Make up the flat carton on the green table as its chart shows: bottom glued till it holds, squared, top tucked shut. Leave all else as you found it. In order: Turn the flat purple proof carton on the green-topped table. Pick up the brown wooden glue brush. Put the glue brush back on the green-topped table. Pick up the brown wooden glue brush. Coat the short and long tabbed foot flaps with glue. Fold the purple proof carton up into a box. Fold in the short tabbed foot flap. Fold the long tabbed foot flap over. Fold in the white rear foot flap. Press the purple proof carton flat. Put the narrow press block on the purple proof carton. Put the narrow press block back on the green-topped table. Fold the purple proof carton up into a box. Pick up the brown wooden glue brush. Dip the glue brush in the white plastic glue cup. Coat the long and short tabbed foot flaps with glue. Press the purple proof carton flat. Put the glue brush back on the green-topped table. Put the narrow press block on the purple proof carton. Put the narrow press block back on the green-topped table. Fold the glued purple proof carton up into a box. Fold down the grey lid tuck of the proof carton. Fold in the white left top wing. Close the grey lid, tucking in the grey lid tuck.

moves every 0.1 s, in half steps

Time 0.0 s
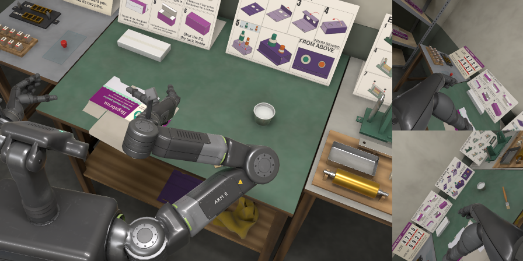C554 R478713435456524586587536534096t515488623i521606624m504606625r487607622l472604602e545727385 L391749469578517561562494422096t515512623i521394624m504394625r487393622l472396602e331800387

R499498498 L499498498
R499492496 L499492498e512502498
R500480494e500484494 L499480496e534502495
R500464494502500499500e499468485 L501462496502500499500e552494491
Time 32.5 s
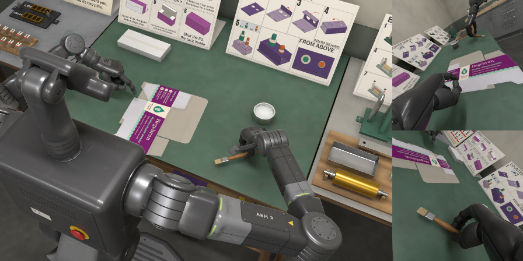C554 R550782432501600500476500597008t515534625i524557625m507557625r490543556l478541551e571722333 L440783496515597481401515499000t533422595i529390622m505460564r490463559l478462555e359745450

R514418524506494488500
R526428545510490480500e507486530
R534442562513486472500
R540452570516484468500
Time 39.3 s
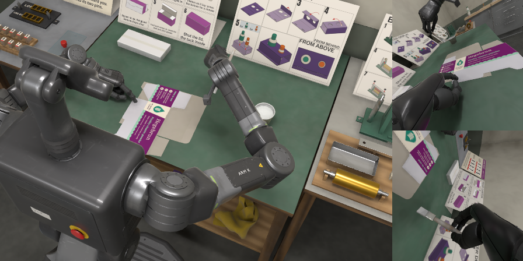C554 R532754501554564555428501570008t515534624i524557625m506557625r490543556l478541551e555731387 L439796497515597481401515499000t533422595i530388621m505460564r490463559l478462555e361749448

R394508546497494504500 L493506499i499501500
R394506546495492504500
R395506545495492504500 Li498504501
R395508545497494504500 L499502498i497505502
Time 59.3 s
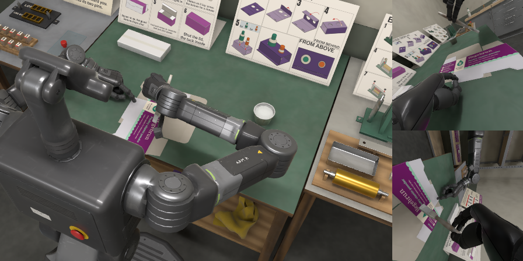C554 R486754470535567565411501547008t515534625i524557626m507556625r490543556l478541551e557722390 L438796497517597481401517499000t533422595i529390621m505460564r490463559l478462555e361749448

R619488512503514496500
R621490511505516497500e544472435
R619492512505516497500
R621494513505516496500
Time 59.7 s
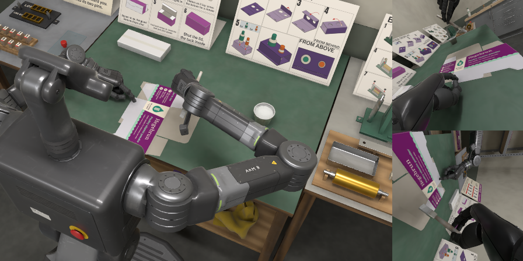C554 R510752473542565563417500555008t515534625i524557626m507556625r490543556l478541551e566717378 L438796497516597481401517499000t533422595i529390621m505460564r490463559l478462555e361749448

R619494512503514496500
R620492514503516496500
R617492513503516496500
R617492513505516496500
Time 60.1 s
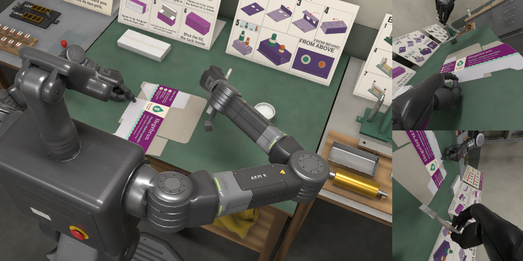C554 R532751475550563560423501563008t515534625i524557626m507556625r490543556l478541551e570714369 L438796497517597481401517499000t533422595i529391622m505460564r490463559l478462555e361749448

R621492511505514497500
R619492512505514497500
R621492511505516496500
R619492512505516496500 Li498507502
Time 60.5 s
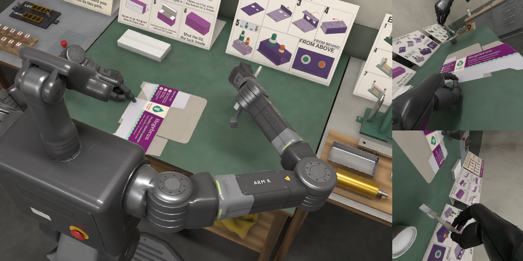C554 R556750478557560557429501571008t515534625i524557626m507556625r490543556l478541551e572711362 L438796497517597481401517499000t533422595i529391622m505460564r490463559l478462555e361749448

R619496512503516496500
R612502511504514498500e504488494
R584520509504512498500t500514495m499495497e501498502
R549538505 Li498506502
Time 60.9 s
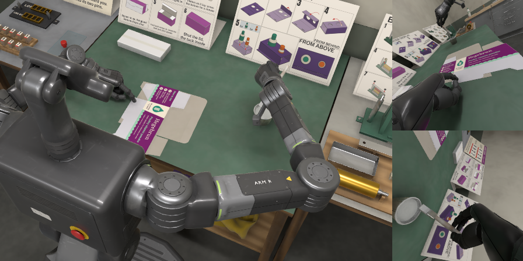C554 R575752480562558553436500577008t515534624i524557626m506556625r490543556l478541551e573709361 L438796497517597481401517499000t533422595i529391621m505460564r490463559l478462555e361749448

R516556501
R504560500
R499552498
R497538499
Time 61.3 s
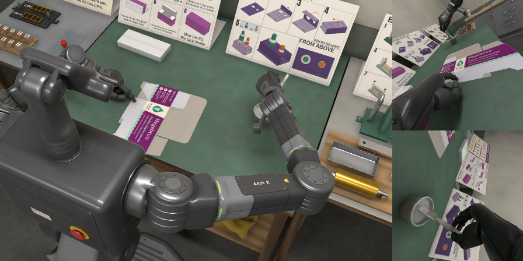C554 R577762480563557553436500577008t514534624i524557626m506557625r490543556l478541551e572715362 L438796497517597481401517499000t533422595i529391621m505460564r490463559l478462555e361749448

R497530499
R498526501
R500518500
R501508502
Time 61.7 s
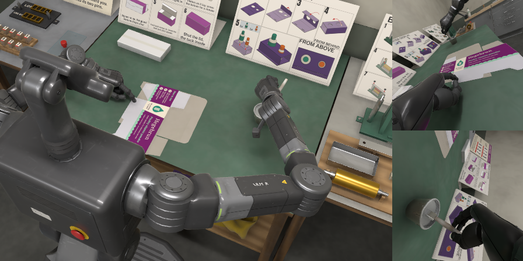C554 R577767480563557553436500577008t514534624i524557626m506557625r490543556l478541551e571718362 L438796497517597481401517499000t533422595i528390621m505460564r490463559l478462555e361749448

R501502502
R501498502
R500484500 Li499506503
R499466498
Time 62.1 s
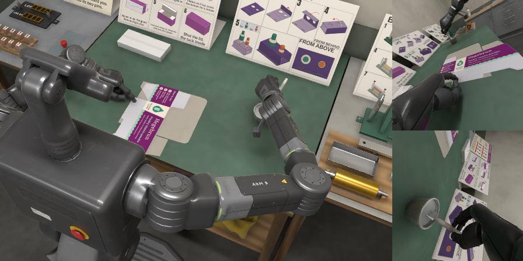C554 R577766480563557553436500577008t514534624i524557626m506557625r490543556l478541551e571718363 L438796497517597481401517499000t533422595i529390622m505460564r490463559l478462555e361749448

R498454496
R496450497 Li499504502
R496434497
R497420499 Li498505502
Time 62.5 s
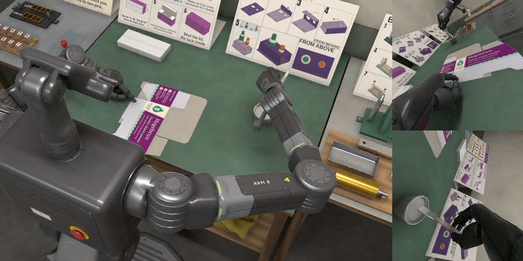C554 R577755480563557553436500577008t514534624i524557626m506557625r490543556l478541551e572713362 L438796497517597481401517499000t533422595i529390622m505460564r490463559l478462555e361749448

R499436498
Li498505501
hold
hold
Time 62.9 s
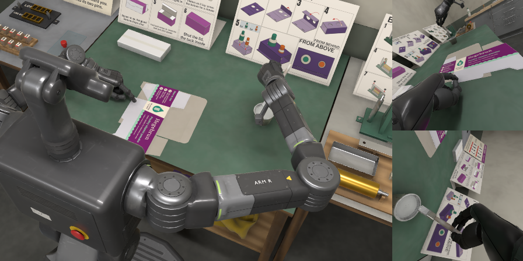C554 R577750480563557553436500577008t514534624i524557626m506557625r490543556l478541551e573709361 L438796497516597481401516499000t533422595i529390621m505460564r490463559l478462555e361749448

hold
Li499506501
hold
R496498502
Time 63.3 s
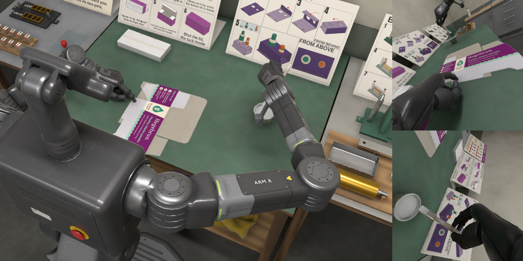C554 R577750480563557553436500577008t514534624i524557626m506557625r490543556l478541551e573709361 L438796497516597481401516499000t533422595i529390620m505460564r490463559l478462555e361749448

Li498507502
Li499505502
hold
Rt502513496m500495498
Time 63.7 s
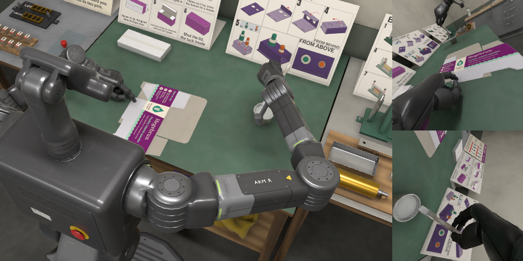C554 R576750480563557553436500577008t514534624i524557626m506557625r490543556l478541551e573709361 L438796497516597481401516499000t533422595i529390620m505460564r490463559l478462555e361749448

Li498506503
R487498495 Li498508503
R448500489498494501500
R410504483496488502500 Li498507503
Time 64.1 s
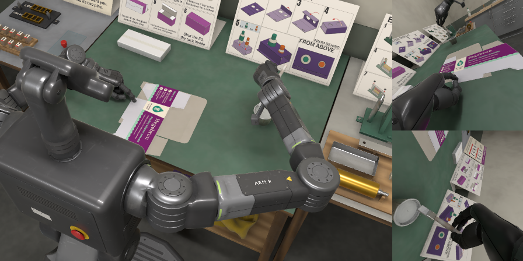C554 R571750479561558554434500575008t515534624i524557626m506557625r490543556l478541551e573709361 L438796497516597481401516499000t533422595i529390621m505460564r490463559l478462555e361749448

R389504480496486502500
R383506478496486502500
R384506480497486504500
R384506480495486504500e496506515 Li499506502
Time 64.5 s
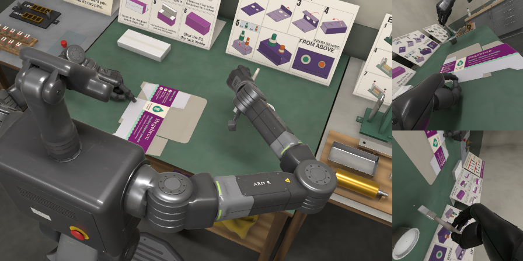C554 R549752475555560558427500569008t515534624i524557626m506557625r490543556l478541551e572712361 L438796497516597481401517499000t533422595i529390622m505460564r490463559l478462555e361749448

R386506479495486504500e491510524
R386506479496486502500e491512527
R386508479496486502500
R386506479496486502500
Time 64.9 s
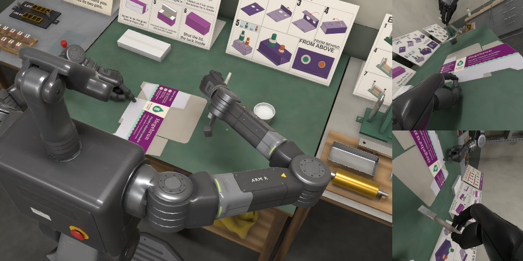C554 R527753472549562561422501562008t515534624i524557626m506557625r490543556l478541551e571715366 L438796497516597481401516499000t533422595i529390622m505460564r490463559l478462555e361749448

R386506479495484504500
R386506479495484504500 Li498505501
R388506478495486504500
R385506477497486504500 Li498506501
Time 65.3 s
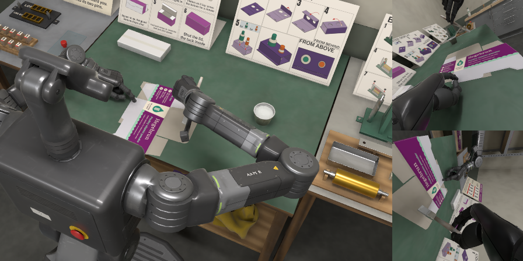C554 R505755468541565563416501554008t515534624i524557626m506557625r490543556l478541551e567719374 L438796497516597481401516499000t533422595i529390621m505460564r490463559l478462555e361749448

R385508477497486504500
R386506479496486502500i499492497e459524562 Li498507502
R389508480496486502500e453522564 Li498506502
R387510481496488502500e445526566
